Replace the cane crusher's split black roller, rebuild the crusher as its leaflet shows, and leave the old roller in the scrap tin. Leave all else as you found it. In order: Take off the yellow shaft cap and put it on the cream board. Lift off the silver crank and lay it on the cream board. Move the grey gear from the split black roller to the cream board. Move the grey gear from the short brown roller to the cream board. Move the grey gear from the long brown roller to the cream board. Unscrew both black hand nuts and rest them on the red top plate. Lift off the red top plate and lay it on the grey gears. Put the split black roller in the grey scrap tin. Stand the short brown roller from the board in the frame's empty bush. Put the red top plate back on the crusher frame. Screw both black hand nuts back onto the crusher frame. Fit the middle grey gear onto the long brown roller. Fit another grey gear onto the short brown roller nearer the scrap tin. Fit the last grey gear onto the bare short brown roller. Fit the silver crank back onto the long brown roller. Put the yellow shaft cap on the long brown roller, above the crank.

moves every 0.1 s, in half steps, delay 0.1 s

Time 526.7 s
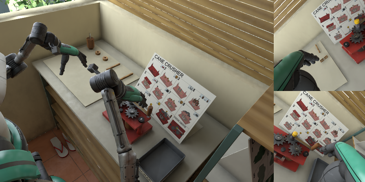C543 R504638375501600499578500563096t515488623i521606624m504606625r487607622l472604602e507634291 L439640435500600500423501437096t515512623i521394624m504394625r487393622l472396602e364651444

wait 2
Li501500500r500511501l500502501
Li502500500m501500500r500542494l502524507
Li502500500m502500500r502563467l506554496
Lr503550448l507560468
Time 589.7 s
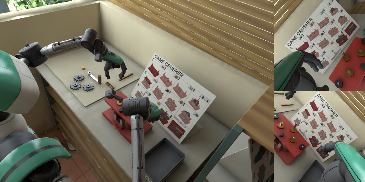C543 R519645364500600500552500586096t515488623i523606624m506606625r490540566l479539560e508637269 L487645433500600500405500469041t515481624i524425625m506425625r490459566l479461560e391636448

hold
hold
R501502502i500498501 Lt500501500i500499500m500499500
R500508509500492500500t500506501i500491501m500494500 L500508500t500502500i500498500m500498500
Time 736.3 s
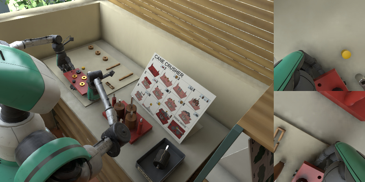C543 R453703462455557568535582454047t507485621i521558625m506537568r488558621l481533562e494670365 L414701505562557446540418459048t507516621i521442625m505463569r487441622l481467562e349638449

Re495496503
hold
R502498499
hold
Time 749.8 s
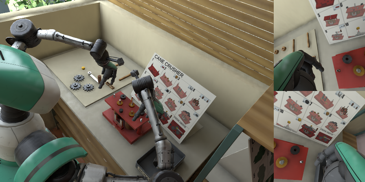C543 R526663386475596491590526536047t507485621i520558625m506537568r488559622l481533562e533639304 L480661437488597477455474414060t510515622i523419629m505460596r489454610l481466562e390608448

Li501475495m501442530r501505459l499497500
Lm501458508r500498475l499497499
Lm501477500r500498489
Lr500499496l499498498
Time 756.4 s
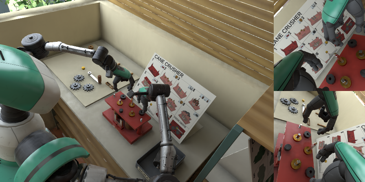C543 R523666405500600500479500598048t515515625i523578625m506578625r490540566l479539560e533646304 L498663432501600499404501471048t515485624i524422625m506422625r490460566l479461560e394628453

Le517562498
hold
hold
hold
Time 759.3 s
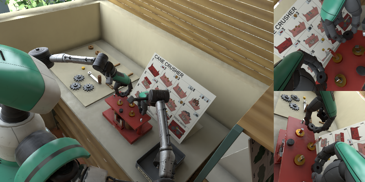C543 R523671404500600500479500598022t515528624i523566625m506565625r490540561l479539555e532648302 L498670431501600499404500471021t515473624i524436625m507436625r490460561l479460555e396644453

R496498450r500501497l500500498 L449498507l500500498
R497504452l500500498 L451504506t502487497r500499497l500499498
R497502465r500501498l500501498 L464502505i499508498m499505498l500499498
R500500482 L483502502
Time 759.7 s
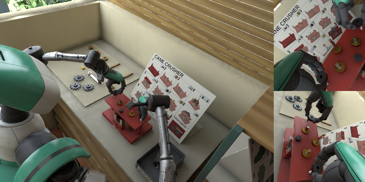C543 R522671394500600500479500598022t515528624i523566625m506565625r490541558l479540552e531647292 L488670433501600500404501471021t515473624i524436625m506436625r490459558l479459552e386644454

L496502500r500499499l500499499
Rr499501499l500501499
hold
R500500500 Lt501487497r499499499
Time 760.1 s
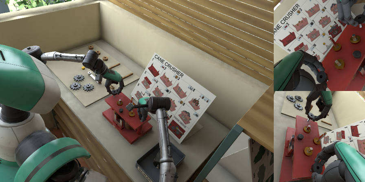C543 R523671394500600500479500598022t515528624i523566625m506565625r490542556l478541551e531647291 L487670433501600499404500471021t515472624i524436626m506437625r490458557l478458551e386644454

R500502500i500494498r500502499l500501500e500494496 L501502502
R500504500 L502504504
hold
R500502500 L500502500
R500502500 L500502500
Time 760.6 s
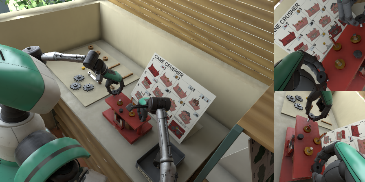C543 R523671394500600500479500598021t515528624i524566625m506565625r490543556l478542551e531646291 L487671433500600499404500471021t514472624i524436626m506437625r490458556l478458551e386644454

R500502500 L501502502
R500502500 L501502502
R498502501 L498502501
R498502501 L497502499
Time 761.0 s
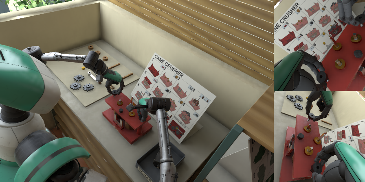C543 R523672394500600500479500598021t515528624i524565625m506564625r490543556l478542551e531646291 L488671434501600499404500471021t514472624i524436626m506437625r490458556l478458551e385645454

R497502499 L497502499
R499502498 L499504498i498509497m501504499r500499499
R499502498
R499504498 L501502497
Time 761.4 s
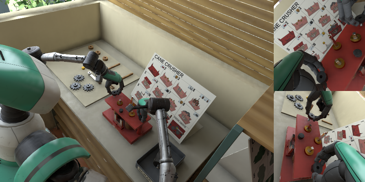C543 R522673394500600500479500598021t515528624i524566625m506565625r490543556l478542551e531646291 L487672434500600499404500471021t514472624i524436626m506437625r490457556l478458551e385645454

R500504500 L500502500
L500502500
hold
hold
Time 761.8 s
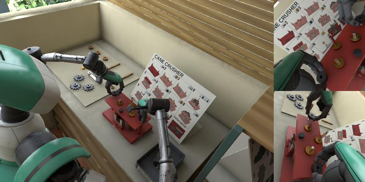C543 R523673394500600500479500598021t514528624i524566625m506565625r490543556l478542551e531646291 L487673434500600500404500471021t514473624i524436625m507437625r490457556l478458551e385645454

R499506498 L500508500
R499514498 L499514498
Rt502513496i498494498m501494498 L499512498
R500506500
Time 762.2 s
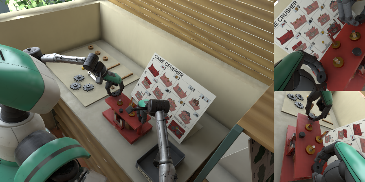C543 R523675394500600500479500598021t514529624i524566625m506565625r490543556l478542551e530647290 L487675434501600500404500471021t514473624i524436625m507437625r490457556l478458551e385646454

Lt503486496
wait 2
R499498498500502500500 L502500499500502500500
R499500498500506500500 L501500497500506500500
R500500500500518500500 L499498498500518500500
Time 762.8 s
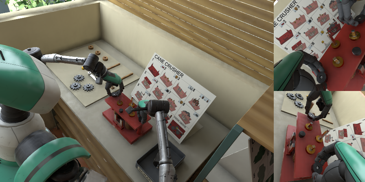C543 R523675394500600500480500598022t514529624i523566625m506565625r490543556l478542551e530647290 L487675434501600500404500472021t514473624i524437625m507437625r490457556l478458551e385646454

R502500499500534500500 L499498498500534500500
R501500497500566500500 L499500498500566500500
R499500498500594500500 L499500498500594500500
R498500501500610500500 L499500498499610498500
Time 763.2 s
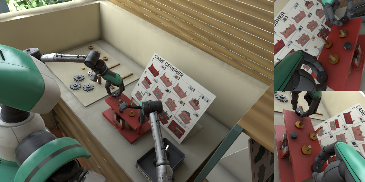C543 R523676394499600500513500599021t514529624i523566625m507565625r490543556l478542551e530646288 L487675434500600500400500504021t515473624i524436625m507437625r490457556l478458551e383647454

R498500501498614501500 L499498498499614498500
R500498500497616499500t503512497i499493498e514506586 L500498500499616498500
R500498500499614498500 L500498500500614500500
R498498501499602498500 L500498500500600500500
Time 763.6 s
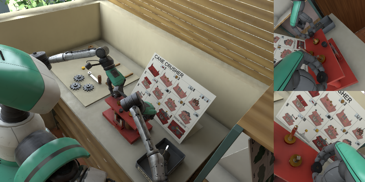C543 R523676394499600500579501561021t514529624i523566625m507564625r490543556l478542551e532647298 L488675433500600500433501574021t515473624i524436625m507437625r490457556l478458551e391650453

R498500501497586499500e502488589 L498498501500586500500
R499500503497574499500e502454572 L498498501500572500500e566482479
R501498502496548497500e502452542 L498498501500546500500
hold
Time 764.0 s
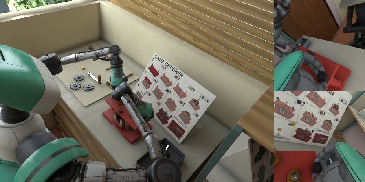C543 R523676394500600501600500505021t513528624i523565624m507564625r490543556l478542551e533642317 L488675433500600499486501599021t515472624i524436625m507437625r490457556l478458551e408647447

R500500500t505513497i499495499 L498498501500504500500
hold
hold
R501500502500498500500t502507498i500497499m500498499 L498500501502496499500t501493499i499505499m500502500
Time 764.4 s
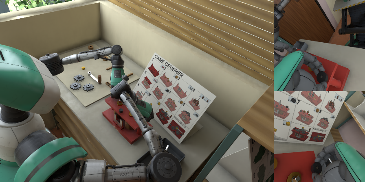C543 R523676394500600500600500503021t515528624i523565625m507563625r490543556l478542551e533641317 L487675433500600499489501599021t515472624i524436625m507436625r490457556l478458551e409647447

R501500502500494500500t499500500i500499500m500501500e501486493 L500500500502492499500t499500500i500501500m500501500
R501500502500482500500t499499500i500501500e503478480 L500502500500482500500t500501500i500499500m500499500
R501500502500464500500t500499500i500502500m500502500 L500502500501466502500t500501500i500498500m500498500
R501500502498432501500t500499500i500503500m500502500 L500504500501432502500t501502500i500497500m500497500
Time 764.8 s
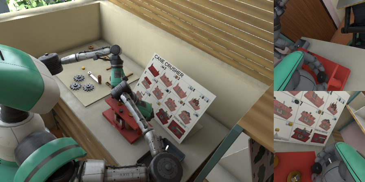C543 R523676394500600500599500511025t514526624i523566625m507565625r490543556l478542551e533639315 L487675433500600499480501598024t514474624i524435626m507435625r490457556l478458551e408648448

R500498500500400500500t500498500i500503500m500503500 L500500500502400499500t501502500i500497500m500497500e411506529
R499498498500384500500t500492500i500509501m500511500r500498504l501498502 L496498497500382500500t501509500i500492500m500491500r500502504l501502502
R498496496503380501500t500491500m500510500l500499503 L496496497500380500500t500507500i500492500m500491500r500501504l500501503
R501498497503382501500t500494500i501505500r500498507l501498506 L499498498499382498500r500502507l500502506
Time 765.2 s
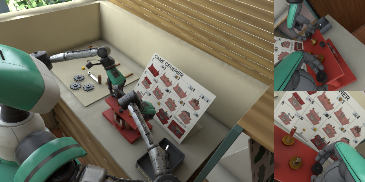C543 R523676394500600499570501571037t514520624i523573625m507573625r490542558l478541552e533639299 L487675433499600500423499563036t515480624i524428626m507428626r490458558l478459552e393649453

R504500498503384501500t501499500r500500504l500499504 L502498499501384497500
R502500499503386501500r500500504 L502498499502388499500r500500503l500500503
R502498499504388503500l500500502 L500498500500390500500r500500502l501500502
R500498500502388504500r500500502 L500498500500388500500r500500502e538478498
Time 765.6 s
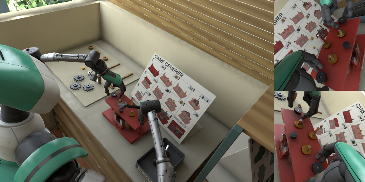C543 R523676394500600499488501599044t515517624i524576625m507577625r490541564l478540557e530641288 L487675433500600499402499480043t515483624i524424626m507424626r490459564l478460558e384646454

R501498502501384502500r500500502 L502498499503384501500
R501500502501380502500l501500501e514512581 L503498501503380501500r500500501l500500501
R500500500501378502500r500499501 L501498502503380501500e599480474
R498498501501378502500 L501500502502380504500e600452467
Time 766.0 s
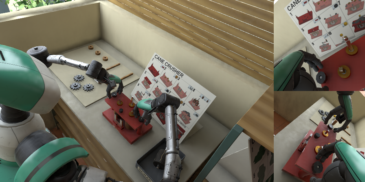C543 R523676394500600500426500568044t515517624i524576625m507577625r490541566l479540559e532643298 L487675433501600498439499421044t515483624i524424626m507424626r490459565l479461559e394643453

R496500500499378503500l500499501e499496612 L498500501502380504500e596424460
R497500499498380501500 L498498501502378504500e590412452
R497500499498380501500e486480605 L497498504502380504500e582412440
R498498501498412501500 L499494503502412504500e558432451
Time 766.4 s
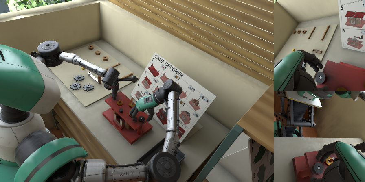C543 R523676394500600501400500491044t515517624i524576625m507577625r490540566l479539560e532643319 L487675433502600499518499402044t515483624i524424626m507424626r490459565l478461559e412631446

R498496501497456499500 L498492501502456504500
hold
hold
hold
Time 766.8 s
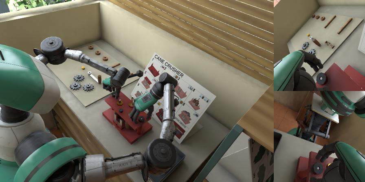C543 R523676394499600500407499462044t515517624i524576625m507577625r490540566l479539560e530640328 L487674433500600500546500411044t515483624i524424626m507424626r490459565l478461559e419622440

R500500500500502500500t500504500i500497500m500496500e503488496 L500500500500502500500t500496500i500505500m500504500e498492496
Rt500509500i500491500m500491500e502484495 L501502497t500490500i500510500m500510500e498484496
R500498500500506500500t500512500i500489500m500488500 L500502496500506500500t500488500i500513500m500512500e496484497
R500498500500510500500t500511500i500489500m500488500 L500500496500510500500t500489500i500506500m500511500e493484499
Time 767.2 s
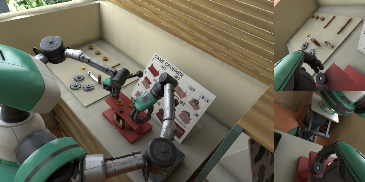C543 R523676394499600500407499464028t515525624i524568625m507568625r490540566l479539560e531638328 L487675433500600500544500410027t515475624i524433626m507433626r490459565l478461559e419620439

R502498499500518500500t500501500i499500500m500499500e504492482 L499500498500518500500t500502500i500506500e487476498
R500498500500530500500t501504498i499500499m499499498r500500499l500501499 L499502498500530500500t500498499i499502499m499502498
R500500500499564498500t501510497i499498499m499496497r500500497l501500497 L499504498497564499500t500492497i499505498m499504497r500500498l501500498
R500500500500598500500t501512497i499495499m499494498l501500497 L500502500497596499500t500485496i499506498m500505497r500500497e428486539
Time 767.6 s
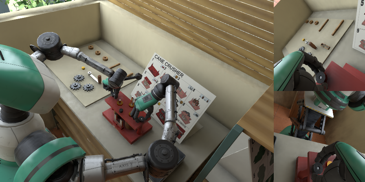C543 R523676394500600499401500487023t515528624i523566625m506566625r490540565l479539558e532638322 L488675433500600499521499402023t516474624i524437625m506436625r490459565l479461559e415617441

R501498497502616499500t501509498m500495499r500500497l501501497 L498500501499616498500i499507498m500506498l501500497
R501498497502620499500t501509497m500495498r500500497l501500497 L497500499499620498500r500500497e401500544
R500500500500620500500m500494498r500500497l500500498 L497500499499620498500r500500497l501500498
R500500500500620500500r500500497l500500498 L498500501499618498500l500500498
